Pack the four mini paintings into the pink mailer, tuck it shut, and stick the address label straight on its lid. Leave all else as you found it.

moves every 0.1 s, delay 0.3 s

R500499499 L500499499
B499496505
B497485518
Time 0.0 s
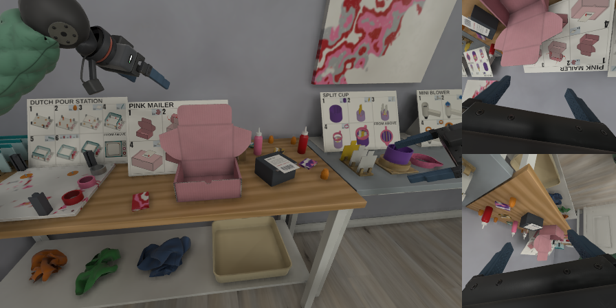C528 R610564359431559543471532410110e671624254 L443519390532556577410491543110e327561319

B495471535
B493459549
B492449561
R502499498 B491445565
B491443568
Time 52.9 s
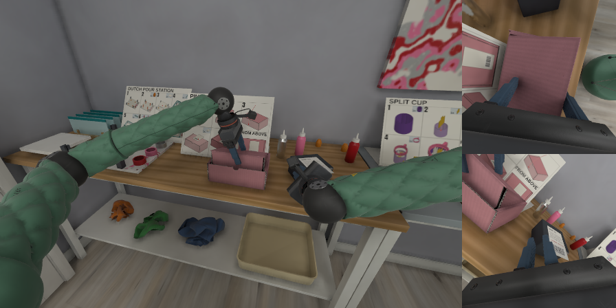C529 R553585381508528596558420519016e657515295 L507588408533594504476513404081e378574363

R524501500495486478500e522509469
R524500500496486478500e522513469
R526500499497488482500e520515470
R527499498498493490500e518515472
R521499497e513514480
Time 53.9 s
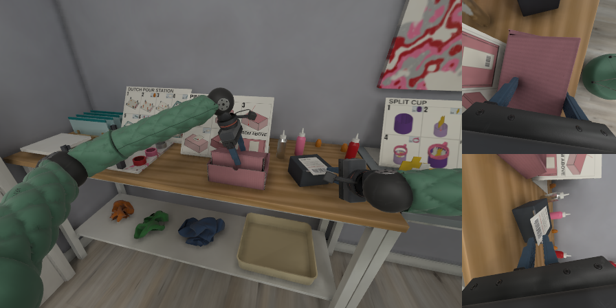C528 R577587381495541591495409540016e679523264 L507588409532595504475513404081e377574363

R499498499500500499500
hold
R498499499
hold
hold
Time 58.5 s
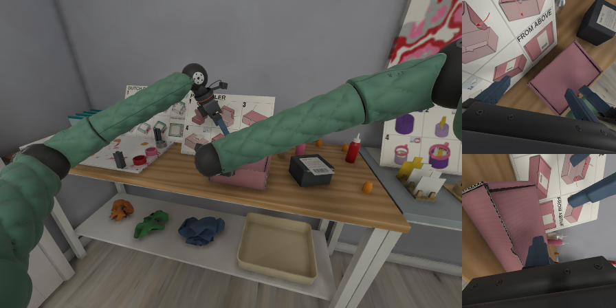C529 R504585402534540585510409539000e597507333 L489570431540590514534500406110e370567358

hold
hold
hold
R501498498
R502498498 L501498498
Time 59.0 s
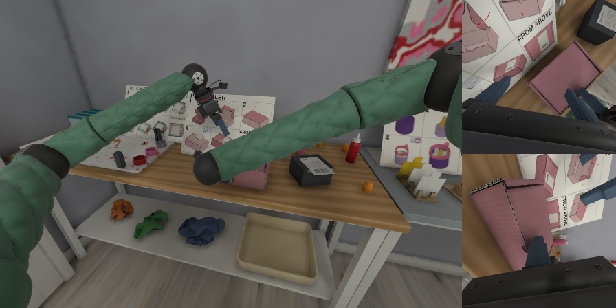C529 R504589401534540585510409539000e595508334 L489570431540590514534500406110e370567358

hold
hold
hold
R506492491 L500498499
R515486484500498500500
R529485480500495501500
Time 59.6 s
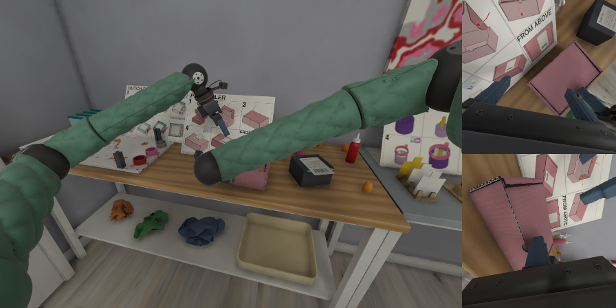C529 R504588400534540585510409539000e596508334 L489570431540590514534500406110e370567358

R542489481500492501500e550491475
R550495483500491500500
R551499486499491500500
R551502488499491500500e561506465
R551502489500491500500e559507461
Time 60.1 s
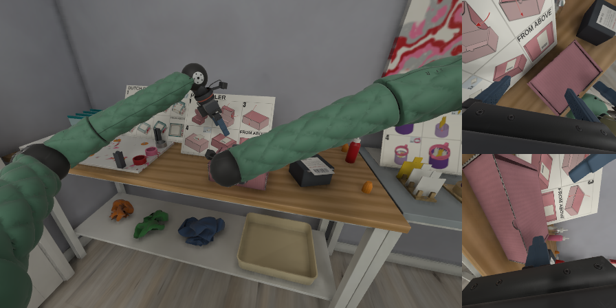C529 R515584393528541587508409540000e611504326 L489570431540590514534500406110e370567358

R552503489500490500500e560510456
R551503489500490500500e558514453
R552503488500491500500e556516449
R552503488501491501500e554519445
R551501488501491501500e548519443
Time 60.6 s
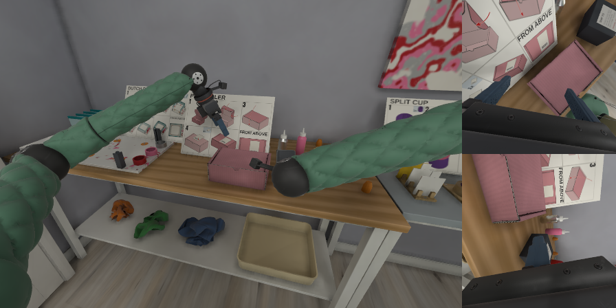C529 R542585388513541590501409541000e643505305 L489570431540590514534500406110e369567358

R549501488500493500500e544521444
R540500489500496500500e534526455
R530500491e527529467
R516499495e513519485
hold
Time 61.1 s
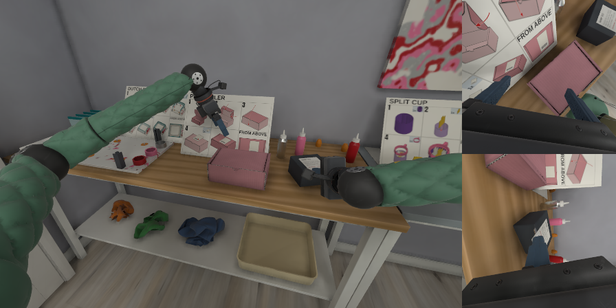C529 R569587382498541591495409540000e670513275 L488570431540590514534500406110e369567359

hold
hold
hold
hold
hold
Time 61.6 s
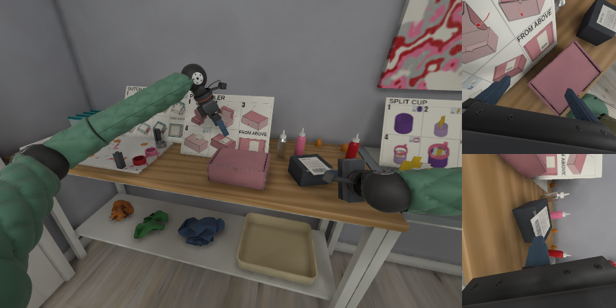C529 R577587380497541591494409540000e678520264 L488570431540590514534500406110e369567359

R499499500
hold
hold
hold
R500498498500500500540
R500498499500500500540
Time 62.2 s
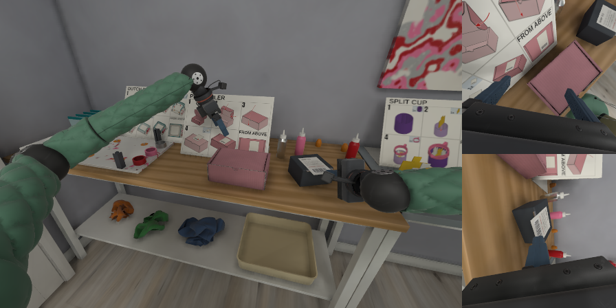C529 R577587380497541591494409540000e677520265 L488570431540590514534500406110e369567359

R500499499500500500540
R500499499500500500522
hold
hold
R500501503e500508507
R500505509500499499500e502519510
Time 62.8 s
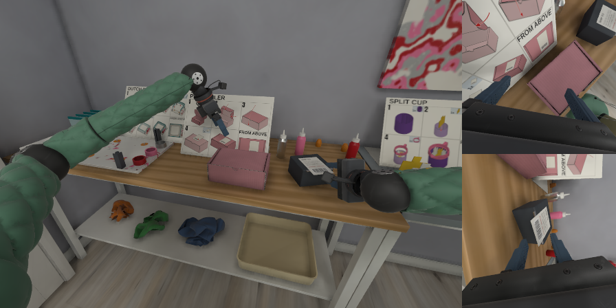C529 R577587380497541591494409540045e677520265 L488570431540590514534500406110e369567359

R500508514e501520513
R500507516e497512515
R499504516e495505516
R499502514e494503515
R499501510e495502512
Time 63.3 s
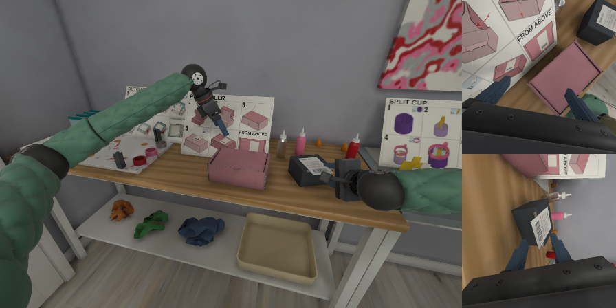C529 R577589384496541591493409541045e678526267 L488570431540590514534500406110e369567359

Re497502508
hold
hold
hold
R500498499501500500460
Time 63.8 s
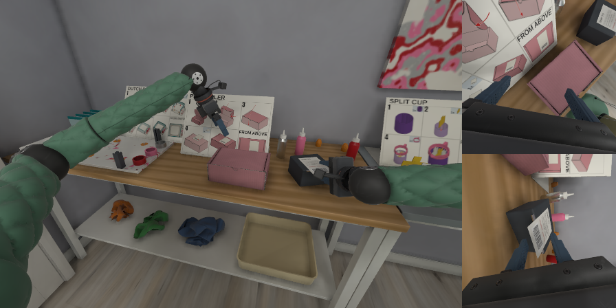C529 R576591390496541591493409541045e676526272 L488570431540590514534500406110e369567358

R500498499501500500460
R500499499500500500460
R500499499500500500465
hold
hold
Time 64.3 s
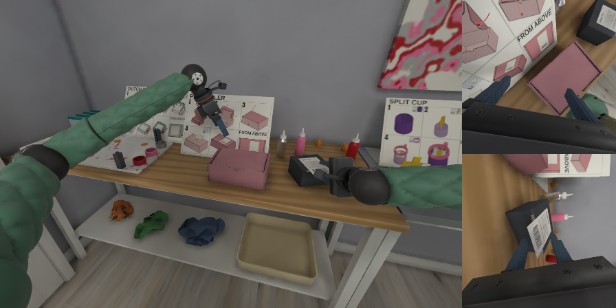C529 R577591390496540592493409540035e676527271 L488570431540590514534500406110e369567358

hold
hold
R500497498
R500489496
R501480495
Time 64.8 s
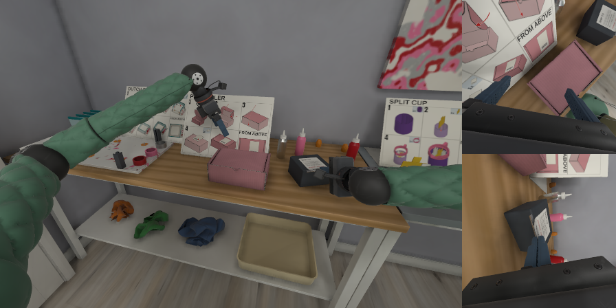C529 R577591391496539592493408539000e677527272 L488570431540590514534500406110e369567359

R501474494e498484494
R500475495e497484496
R500477496499500500500e498487496
R500484497e499493498
R500492498e500499501
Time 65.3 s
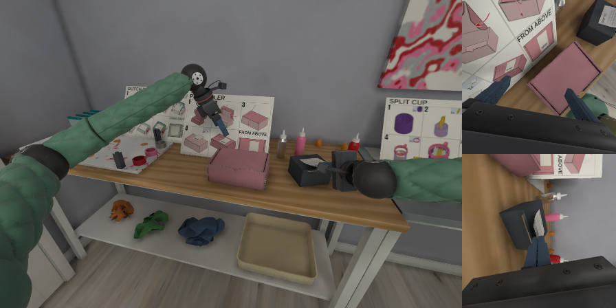C529 R577584389496540592493408540000e676523268 L488570431540590514534500406110e369567358

Re499500504
hold
R500498499
R494496501
R482491504500501500500
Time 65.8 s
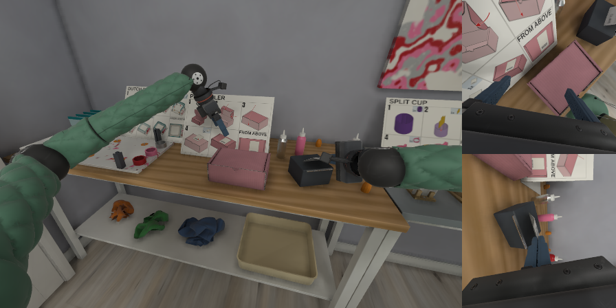C529 R577578388496541591493409541000e676519266 L488570431540590514534500406110e369567359

R468489509500504500500e474485540
R456490513500508500500e461480556
R448490515500510500500e451479564
R448490515500510500500e447482562
R449490514500510500500e444483558
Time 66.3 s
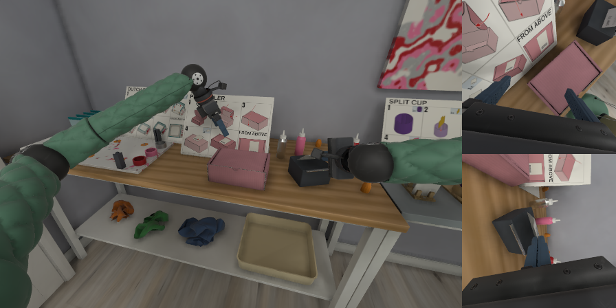C529 R570575391498541591494409541000e671515274 L488570431540590514534500406110e368567359

R449490514500511500500e441487556
R448492513501511500500e439491553
R449497512501510500500e438497549
R447501510501510500500e435501547
R447505509501511500500e435505544
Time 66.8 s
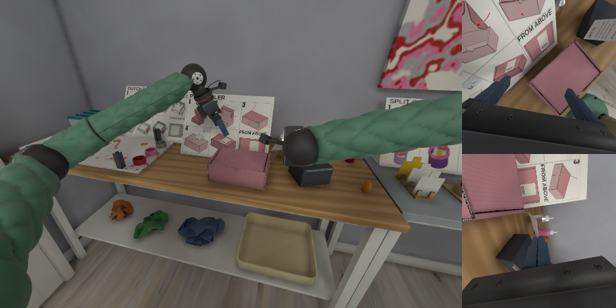C529 R543570399515541590502409541000e643504304 L488570431540590514534500406110e369567358

R451508507501509500500e439510538
R458510505501506500500e450513530
R468513500e462515523
R479517495e475516517
R489521491500500501500e485517513
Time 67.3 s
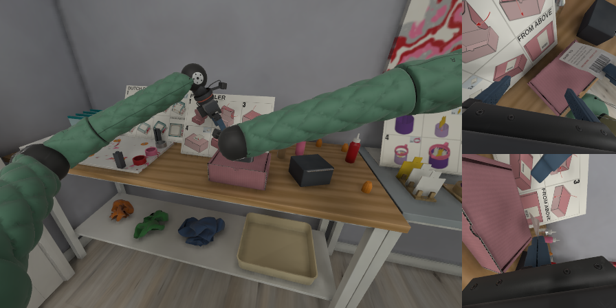C529 R515572405532540586509408539000e611503325 L489570431540590514534500406110e370567358

R495521490
R497518490
R498516491
R499510493
R500504496
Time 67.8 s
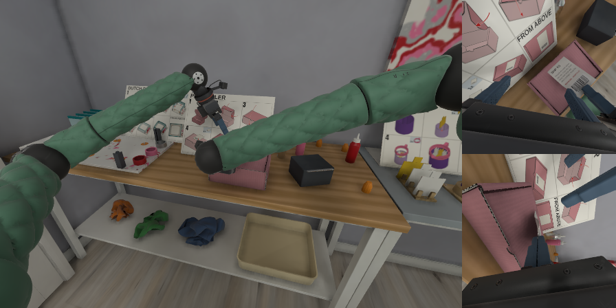C529 R505582403534540585511408538000e599508333 L489570431540590514534500406110e370567358

R501500498
hold
hold
hold
hold
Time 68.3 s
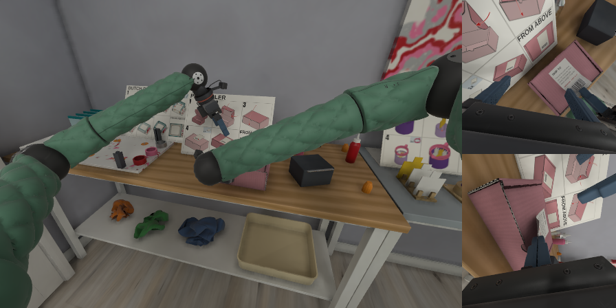C529 R504588400534540585511408539000e598511335 L489570431540590514534500406110e370567358

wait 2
L509503494501500500460
L518509488501500500460
R502499499 L525515484501500501460
L529517483501500500460
L530517482501500500460e514510507
L530518482501500500477e514508507
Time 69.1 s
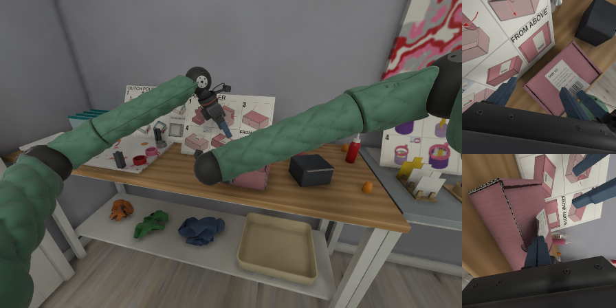C529 R504588400534540585511408539000e598511335 L494573428540590515534501406076e371568359

L528518483e515510507
L523518485
L515518489
R500498498 L508516495
L503514498
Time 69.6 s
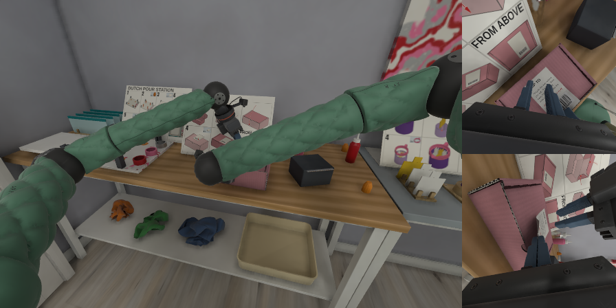C529 R504588400534540585511408539000e598512335 L509583420540590516534502406025e377572362

L501512499
L500506499
hold
L500504499
hold
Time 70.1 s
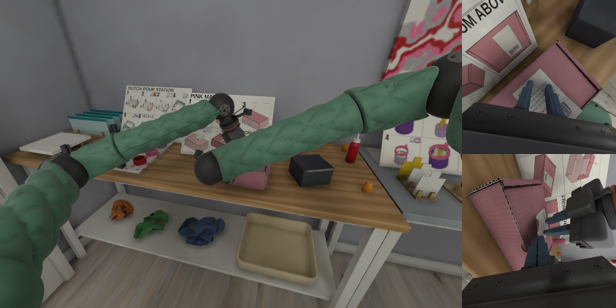C529 R504588400534540585511408539000e598512335 L512591418541590516534502406025e378576362

R501498499500500499513
hold
hold
hold
R500498497
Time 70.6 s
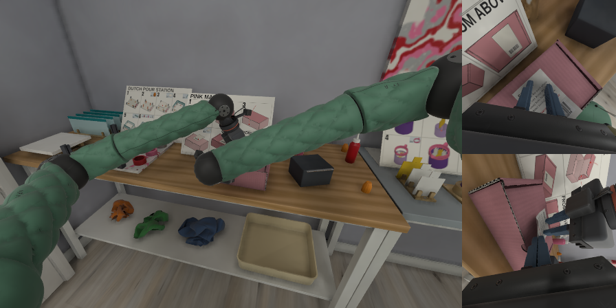C529 R504588401534540585510409539010e598512335 L512591418541590516534502406025e378577362

R496494489
R494489480e496496500 L500502498
R501486475e503492496 L499496495
R513484474e514491491 L498489490
R526484475e526492487 L496486480
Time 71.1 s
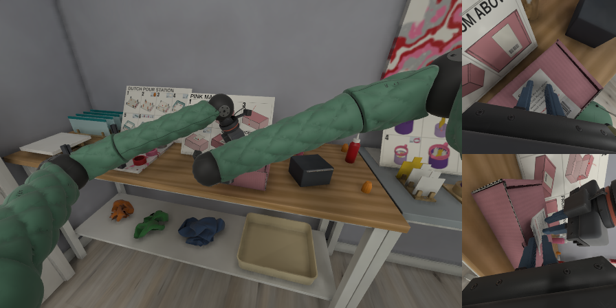C529 R503587397534540585510408539013e597511335 L512591418540590517534502406025e378577362

R535485479e533493484 L494490471
R538485481e536493481 L493499471
R537487482e535495480 L494507476
R532489485e532497482 L497511485500501500500
R525491488e524499486 L499511495
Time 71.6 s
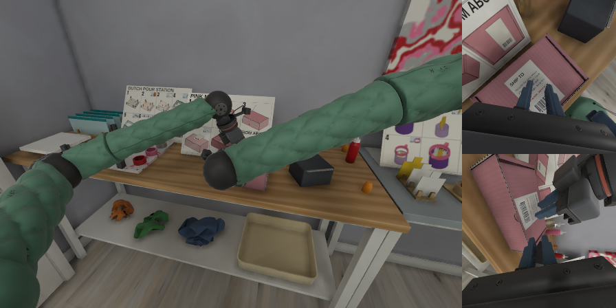C529 R514579386534540585510408539013e607504328 L509587409540590517534502406025e375575361

R515494492e514501492 L500508499
R506497496e505501498 L500503499
hold
hold
hold
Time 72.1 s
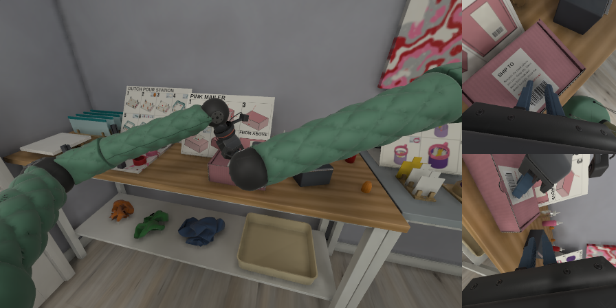C529 R526575380534540585510408539013e621501319 L508591405541590517533503406025e371577359

hold
R505491497500500501540
R509483495500500501540 L500501499
R512479493500500500540 L500493499
R512480493500501500540 L497482499
R512479493501501500528 L486471498
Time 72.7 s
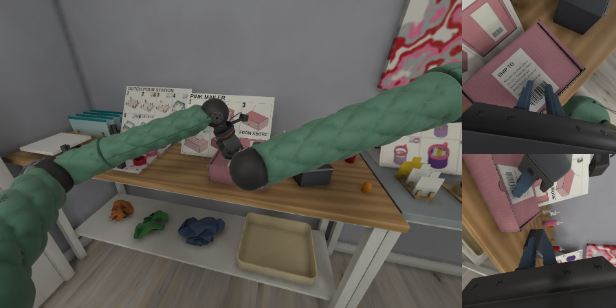C529 R527574380534540585511409539013e622500318 L508591404541590517533503406025e371577358

R511479493501500500500e512492487 L475467498
R511479492 L468466498
R511480492 L466468498
R512481494 L466469498
R511482495 L467469498e481486487
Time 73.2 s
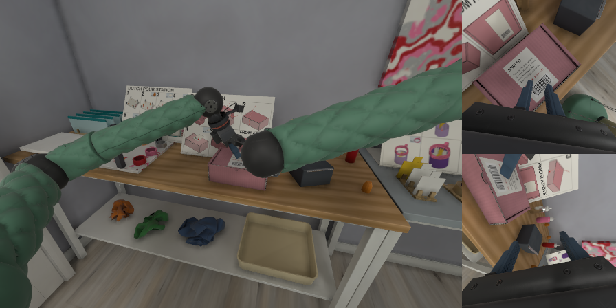C529 R533564376534540585511408538080e629495310 L502582404540590517533502406025e367573356

R507488496 L473474499
L481480499
L491490499
L497496499
hold
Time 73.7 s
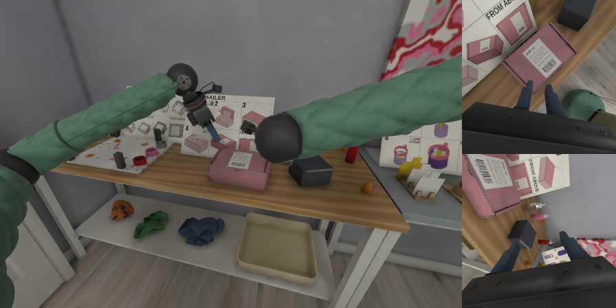C529 R538555374534540585511408538080e636492303 L484567404540590517533502406025e356566349

hold
hold
hold
hold
hold
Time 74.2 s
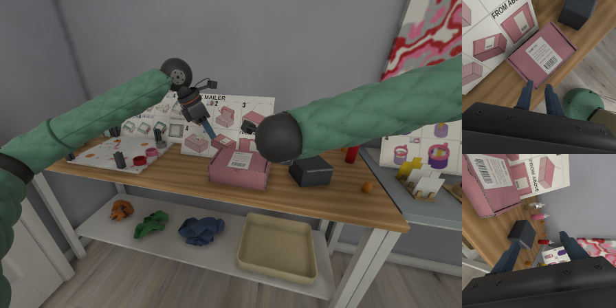C529 R538556374534540585511408538080e636492303 L482565404540590516533502406025e354565348

hold
hold
hold
hold
hold
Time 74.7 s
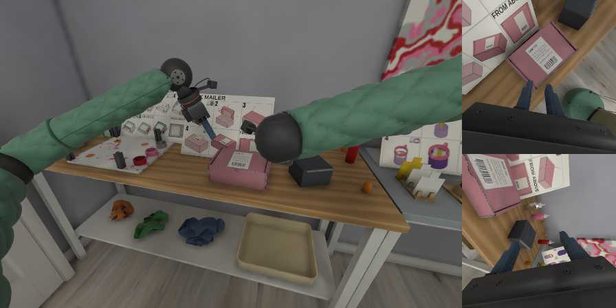C529 R538556374534540585511408538080e636492303 L482565404540590516533502406025e355565348

hold
hold
hold
hold
hold
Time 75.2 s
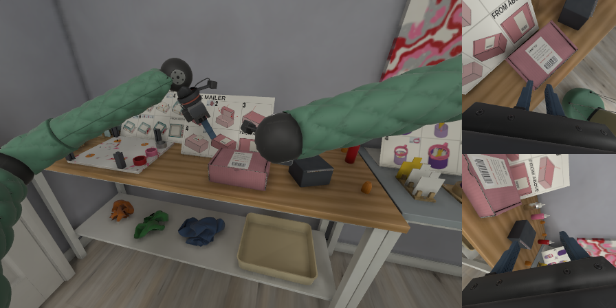C529 R538556374534540585511408538080e636492303 L482565404540590516533502406025e354565348

done
